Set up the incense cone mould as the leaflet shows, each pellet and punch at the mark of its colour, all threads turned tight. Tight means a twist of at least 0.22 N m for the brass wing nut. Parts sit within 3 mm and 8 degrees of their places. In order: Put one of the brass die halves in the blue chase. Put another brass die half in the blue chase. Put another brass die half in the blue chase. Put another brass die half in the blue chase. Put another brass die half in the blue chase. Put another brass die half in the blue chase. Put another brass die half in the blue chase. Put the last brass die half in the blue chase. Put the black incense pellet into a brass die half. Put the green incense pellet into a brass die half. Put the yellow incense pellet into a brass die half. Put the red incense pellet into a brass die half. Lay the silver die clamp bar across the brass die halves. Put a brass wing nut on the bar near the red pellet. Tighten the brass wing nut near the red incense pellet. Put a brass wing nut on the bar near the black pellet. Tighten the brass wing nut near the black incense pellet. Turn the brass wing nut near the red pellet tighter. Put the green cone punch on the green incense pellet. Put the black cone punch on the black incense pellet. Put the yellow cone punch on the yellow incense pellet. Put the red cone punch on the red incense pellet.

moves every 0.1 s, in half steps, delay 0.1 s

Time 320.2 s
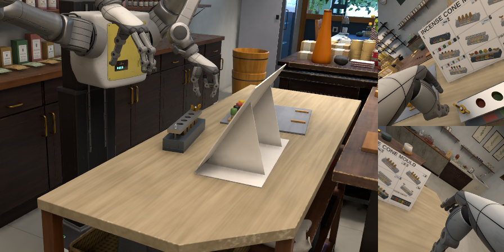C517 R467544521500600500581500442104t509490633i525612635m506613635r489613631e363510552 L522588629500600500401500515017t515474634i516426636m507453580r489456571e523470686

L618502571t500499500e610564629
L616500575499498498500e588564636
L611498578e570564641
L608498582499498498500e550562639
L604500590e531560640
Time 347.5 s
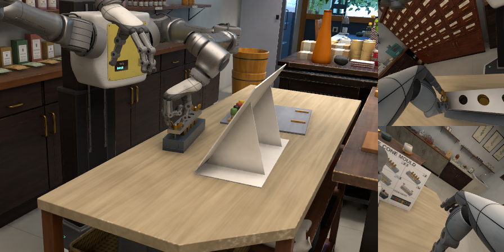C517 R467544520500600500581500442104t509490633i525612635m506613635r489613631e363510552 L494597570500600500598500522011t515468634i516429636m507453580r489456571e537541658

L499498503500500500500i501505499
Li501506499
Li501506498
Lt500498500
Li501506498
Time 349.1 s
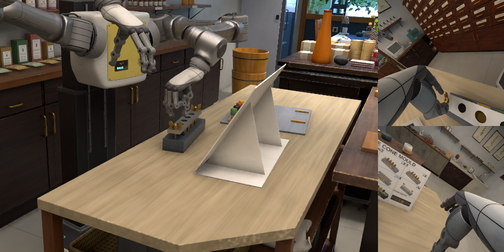C517 R466545520500600500581500442104t509490633i525612635m506613635r489613631e362510552 L496590575501600500583499556013t515471634i517430635m507453580r489456571e545532667

L528492591498444501500i499498500e548436595
L523498587500444500500e535446587
L519498581501444502500
L518500579501442502500
L521500580501442502500
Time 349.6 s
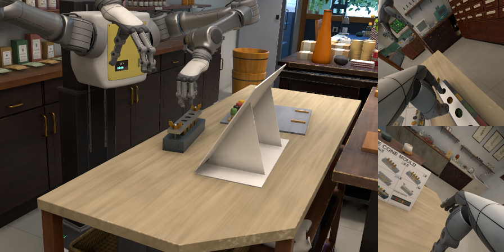C517 R466544521500600500581500442104t509490633i525612635m506613635r489613631e362510552 L502588596501600500546500589015t515472634i516428635m507453580r489456571e557517691

L524500580501442502500
L525500582500444500500
L525500582500446500500
L524500580500452500500
L519506566502466499500
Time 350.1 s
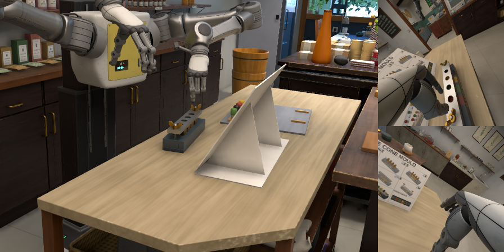C517 R467544521500600500581500442104t509490633i525612635m506613635r489613631e362510552 L509588617500600499497501600015t515472634i516428635m507453580r489456571e564522710

L513512546502480499500e503506527
L508512523503490501500e503506512
Le502502503
hold
hold
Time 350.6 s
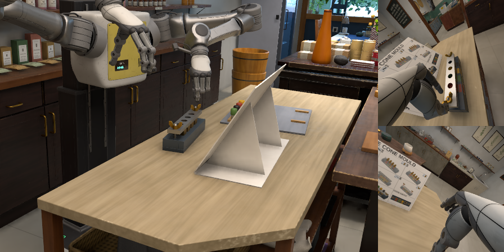C517 R467544520500600500581500442104t509490633i525612635m506613635r489613631e362510552 L511590625499600500484500599015t515472634i516428635m507453580r489456571e565524718

hold
hold
hold
L501500502
hold
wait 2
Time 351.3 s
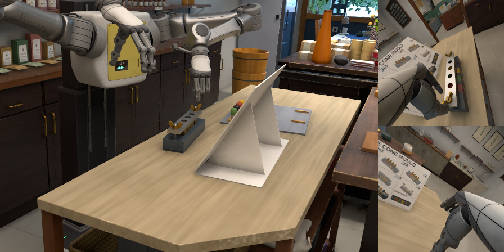C517 R467544521500600500581500442104t509490633i525612635m506613635r489613631e362510552 L511590625500600500484500599015t515472634i516428635m507453580r489456571e565524718

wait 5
L497504499t501497500i500502500
L496510493t500496499i500503499
L496520493t501486497i502513497m500500498r500500498
L497526499t500498500i500501500m500500501r500501500
L499524503t500494499i501505499m500500499r500500499
L499518503499506498500t501485495i502514495m500500497r500499497
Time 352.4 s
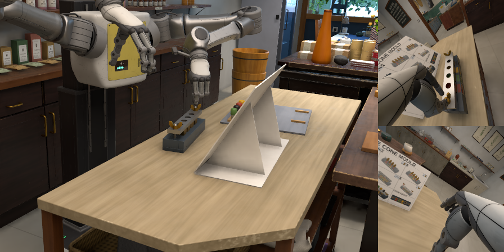C517 R466544520500600500581500442104t509490633i525612635m506613635r489613631e362510552 L511594624500600500484500599002t516463633i518436634m507453579r489457570e565528715

L498510504499538498500t499501500i499499500m500500501r500500501
L498504504500574500500t498509503i498491503m500500502e498462530
L499502506501592502500t498514504i498487504
L498502504501594502500t499506501i498490503e473392484
L500496500498582501500t500501500i499496501
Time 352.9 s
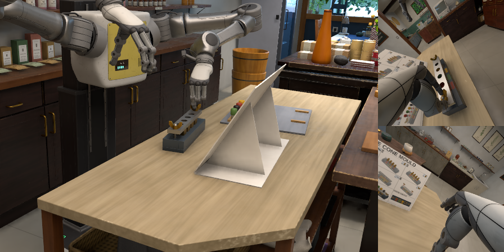C517 R467544521500600500581500442104t509490633i525612635m506613635r489613631e362510552 L510597624501600501527499596008t516467634i516431635m507453580r489457572e565523719

L503494498498570501500e475438461
L502494499500566500500i500501500e504522476
L501496502500576500500i500502500
L501496502501584502500i500503499
L498494501501560502500t501498500i501505499
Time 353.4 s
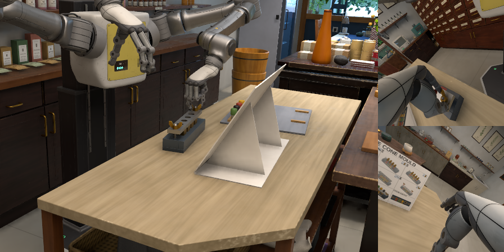C517 R466544521500600500581500442104t509490633i525612635m506613635r489613631e363510552 L511597624501600500581499558013t515469635i515426637m507453580r489457572e562515713

Li501507499
Li501507498
Li501508498
L499498503500500500500t501496499
Li502508498
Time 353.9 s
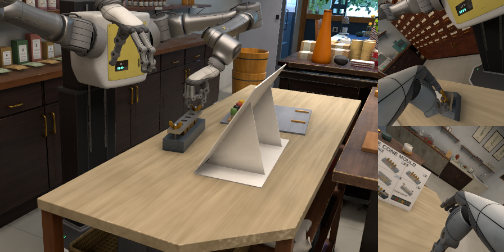C517 R466544521500600500581500442104t509490633i525612635m506613635r489613631e362510552 L511597624500600500593500536013t515470635i516427636m507453580r489457572e563522709

Lt501495499i502509498
Lt501495499i502510498
L499498503500500500500i502510497
Li502511497
Lt501494498i502511497
Li502512497
Lt501495498i502511497
L499496503500486500500t500499499i502507498
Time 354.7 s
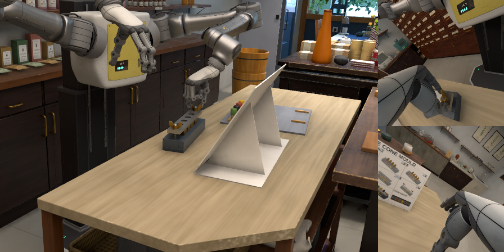C517 R466544520500600500581500442104t509490633i525612635m506613635r489613631e362510552 L511597624500600500593500538012t515469634i516428636m507453580r489457572e563522709

L499494503500454500500t500503499i502504498
L501480504500450500500t500504499i502502498e492446529
L504460509498472501500t499505500i500499499e492454524
L518454517497482499500i500497500
L539458530500470500500i499495501
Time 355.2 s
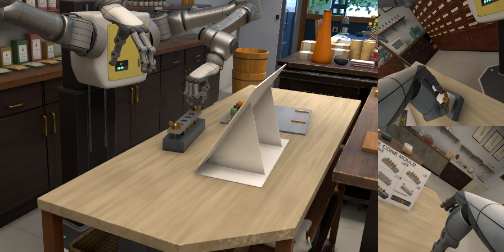C517 R466544521500600500581500442104t509490633i525612635m506613635r489613631e362510552 L511593624500600500579500561015t515473633i518430634m507453580r489457572e562513714

L553472537500456500500t500501501i499494502
L557482539500448500500
L552490540500444500500
L548496538500442500500
L546498534499444498500
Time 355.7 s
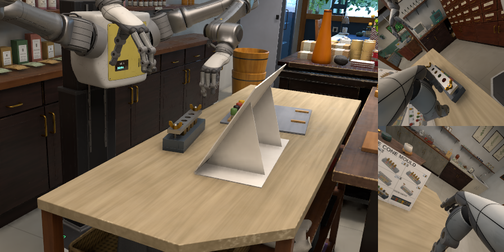C517 R467544521500600500581500442104t509490633i525612635m506613635r489613631e362510552 L524587632500600500550500586020t514475634i517424636m507453580r489457572e560504732

L546498534499444498500
L547500536500442500500
L549500535498442501500e499528550
L550502537500442500500
L551506538500444500500
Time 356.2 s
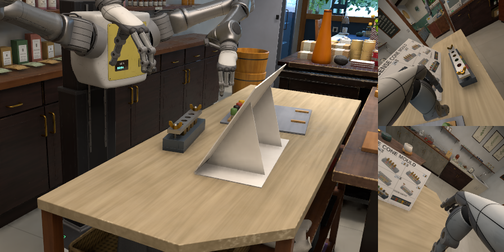C517 R467544521500600500581500442104t509490633i525612635m506613635r489613631e362510552 L536587641500600500501500600020t514475634i517424636m507453580r489457572e559509748

L550518537499448498500
L548536533499452498500
L532546524500468500500
L516550513500486500500
L503538505502496499500
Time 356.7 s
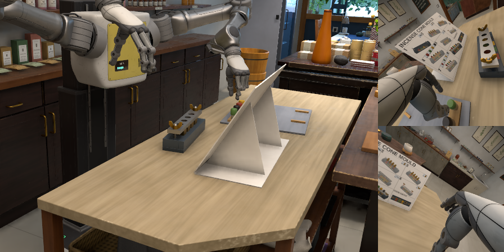C517 R467544521500600500581500442104t509490633i525612635m506613635r489613631e362510552 L548593649500600499459500591020t514475634i517424636m507453580r489457572e560517756

L499518503
hold
hold
hold
hold
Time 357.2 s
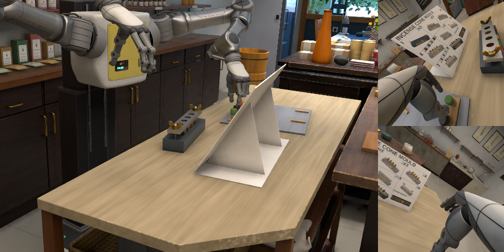C517 R467544521500600500581500442104t509490633i525612635m506613635r489613631e362510552 L549598650500600500457500590020t514475634i517424636m507453580r489457572e561521755

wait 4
L497508499
L497518495
L497526495e508516483
L499530498e506518484
L500528500
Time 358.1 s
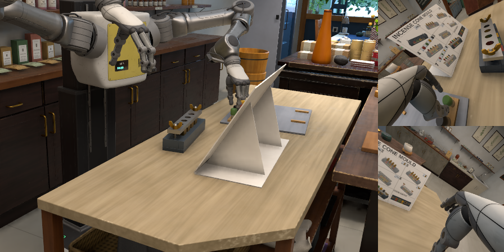C517 R467544521500600500581500442104t509490633i525612635m506613635r489613631e362510552 L549602648500600500457500590020t514475634i517424636m507453580r489457572e562523753

L499522503
hold
hold
hold
Lt501495500i500504500
Lt501494500i500506500
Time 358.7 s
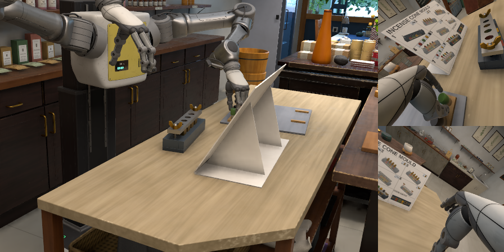C517 R467544521500600500581500442104t509490633i525612635m506613635r489613631e362510552 L548606648500600500457500590020t514475634i517424636m507453580r489457572e563526752

Lt501494500i500506500
Lt500499500i500502500
Lt500495499i500506499m500500499r500500499
Lt501490498i501511497m500500497r500500497
Lt501486496i502515495m500500496
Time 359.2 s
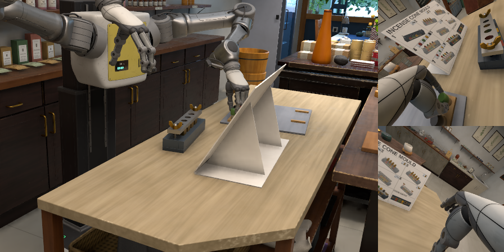C517 R467544521500600500581500442104t509490633i525612635m506613635r489613631e362510552 L548606648500600500457500590012t515470634i517429636m507453580r489457572e563526752

Lt501486496i502513496r500500497
L498488501t501485496i502514496m500500497r500500497
L498466501t501485496m500500497r500500497
L496438498500496500500t501485496m500500497r500500497
L489412490500486500500t501486496m500500497r500499497
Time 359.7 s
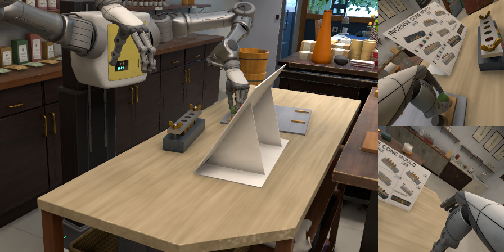C517 R467544521500600500581500442104t509490633i525612635m506613635r489613631e362510552 L548603648500600500457500591009t515468634i517431635m507453575r489457566e562525753

L470404472500474500500t501487496i502513496m500500497r500499497e496434457
L448410450500464500500t501487497i502512497m500500497r500499497e502436411
L431432430500458500500t501488497m500500497e501448363
L419462416502454499500t501488497m500499497r500499498e497458327
L412486409502452499500t501489497i501511496e483466306
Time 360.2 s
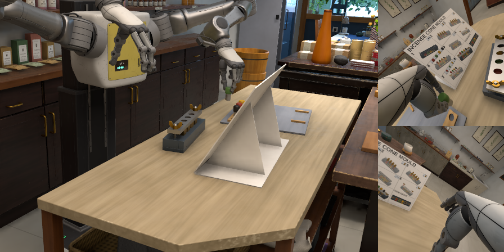C517 R466544521500600500581500442104t509490633i525612635m506613635r489613631e362510552 L539582639499600499437500577009t516468634i517431636m507453570r489456562e562510738

L408494407500450500500t500491498i500509497m500499499r500498499e464474302
L408498410499452498500t500492498i500508498e442478309
L409498411501454497500t500490497i501510497e428482323
L414502415501460497500t501488497i502513497e420492344
L421508423500470500500t500489497e423504371
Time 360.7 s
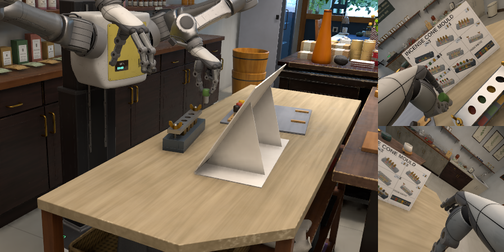C517 R467544520500600500581500442104t509490633i525612635m506613635r489613631e363510552 L517581615500600500410500544010t516468634i516431635m507452568r489453560e551503690

L440520441500480500500t500488497
L468530469t500489497i502512496
L487530492t500491498i501510497
L498516501t500493498i501508498
Lt500492498
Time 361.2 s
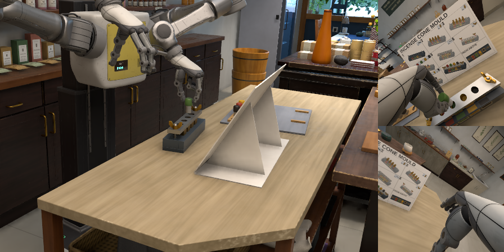C517 R466544520500600500581500442104t509490633i525612635m506613635r489613631e363510552 L504587601500600501404500529010t515468634i516431635m507452568r489453560e539506669

Lt500491498
Lt500491498
Lt500492498
Lt499493498
Lt499493498i501508498m500500501
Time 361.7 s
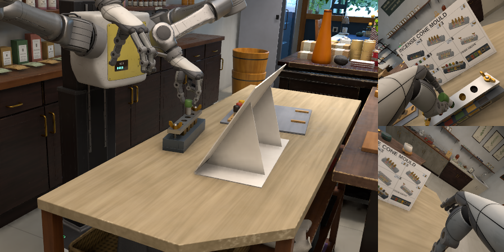C517 R466544520500600500581500442104t509490633i525612635m506613635r489613631e362510552 L504587601500600500404500529011t515468634i516431636m507452568r489453560e539507668

Lt499493498r500500501
Lt499492498
L498500504499500498500t499491498i501509497
L497504507498500497500t500491498i502510497
L497508507498500494500t500490497i502511497m500500499r500500499
L496510505t500487496i502513496
L498510504t500485496i502514496
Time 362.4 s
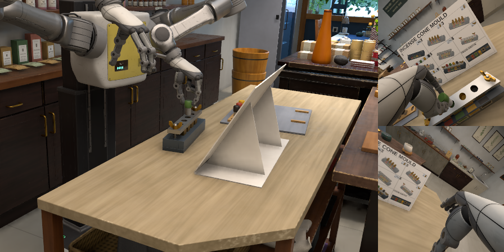C517 R467544521500600500581500442104t509490633i525612635m506613635r489613631e363510552 L504588602502600500404502529011t515469634i517431635m507452568r489453561e538507668

L499510503t500486496
L499510503t499486496
L499510503t499486496
L499510503t499486496
L499510503t499486496
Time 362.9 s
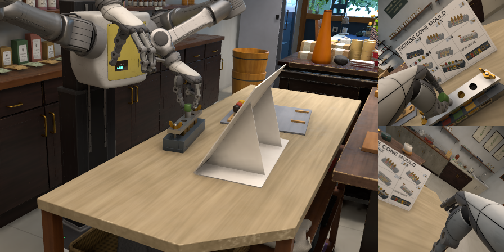C517 R467544521500600500581500442104t509490633i525612635m506613635r489613631e363510552 L504592602503600500404503529010t516468634i517431635m507452568r489453560e538509666

L499510503t499486496
L499506503t499486496
L499502503t499486496
Lt499486496
Lt499486496
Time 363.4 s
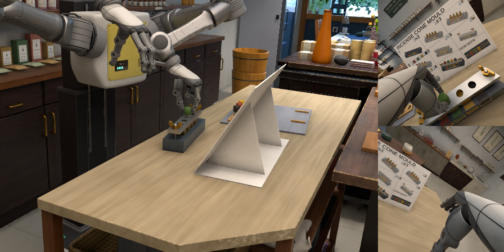C517 R467544521500600500581500442104t509490633i525612635m506613635r489613631e363510552 L504594602503600500404503529010t516468634i517431635m507452568r489453560e538511666

Lt499486496
Lt500493498i501507498
Lt500501500i500501500
Li500499500
hold
Lt500500499i500499500
Lt500501500i500499500
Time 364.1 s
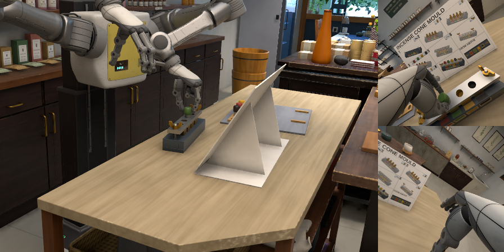C517 R467544521500600500581500442104t509490633i525612635m506613635r489613631e363510552 L504594602503600500404503529013t515470634i517430636m507452568r489453560e538511666

Lt499505500i500495500m500500501r500500501
Lt499506501i500494500m500501506r500502505
Lt499504500r500503507
Lm499500507r500503507
Lm499500506r500501505
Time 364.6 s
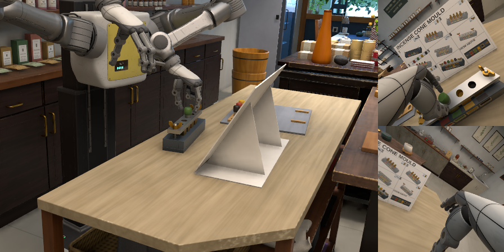C517 R467544521500600500581500442104t509490633i525612635m506613635r489613631e363510552 L504594602503600500404503529021t514475634i517424636m507453572r489456565e538511666

Lm500500506r500500504
L503490508m500500502
L510476515m500500502
L525470534500496500500
L545478559500492500500e535480554
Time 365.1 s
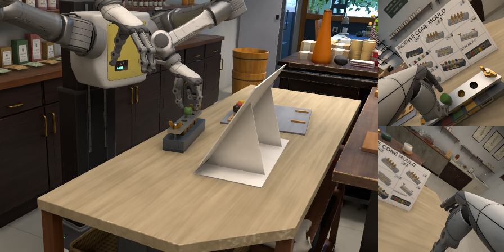C517 R466544520500600500581500442104t509490633i525612635m506613635r489613631e363510552 L505592603503600500404503529021t514475634i517423636m507453579r489457571e539509667

L565488582498486501500e545484573
L576494594499480503500
L578498597501478502500
L580500598503476501500
L579500599503476501500e541496600
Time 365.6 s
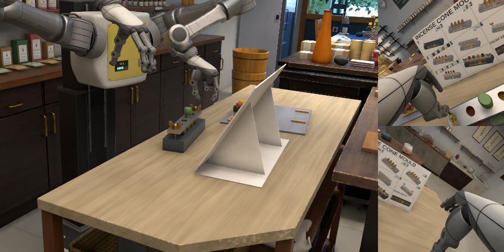C517 R467544521500600500581500442104t509490633i525612635m506613635r489613631e363510552 L521589622502600499401502516021t514475634i517423636m507453580r489456571e551506687

L579498599501476502500e533494605
L579500599501476502500
L579500599501478502500
L566502583503482501500
L541508552e504498550
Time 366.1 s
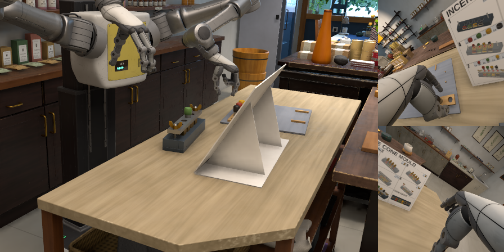C517 R467544521500600500581500442104t509490633i525612635m506613635r489613631e362510552 L541589647500600499400500496021t514475634i517423636m507453580r489456571e560506717

L516514521e473438491
L511512514502498499500e431364457
L517504522500494500500e421364459
L519500528e440412477
L517506527500496500500e466454484
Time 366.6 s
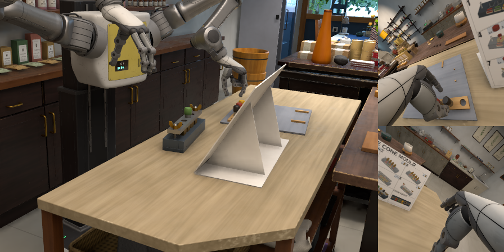C517 R466545520500600500581500442104t509490633i525612635m506613635r489613631e362510552 L548592656500600500401500490021t514475634i517423636m507453580r489456571e550486718

L517516522e490488488
L510530512e517526494
L502534506e530544495
L499520503e519530497
hold
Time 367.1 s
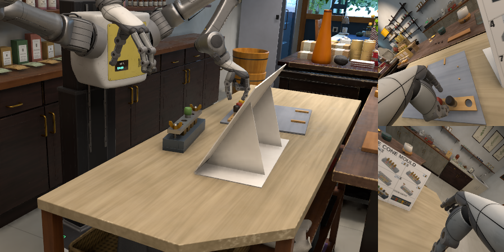C517 R467544521500600500581500442104t509490633i525612635m506613635r489613631e363510552 L552598660500600500401500488021t514475634i517423636m507453580r489456571e549485716

hold
hold
hold
hold
hold
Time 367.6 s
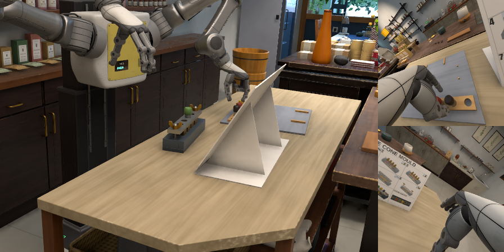C517 R466544521500600500581500442104t509490633i525612635m506613635r489613631e362510552 L551598660500600500401500488021t514475634i517423636m507453580r489456571e550486716

hold
hold
L501508502e511516498
L504518499e519530500
L507526500e527546501
L506530501e528550503
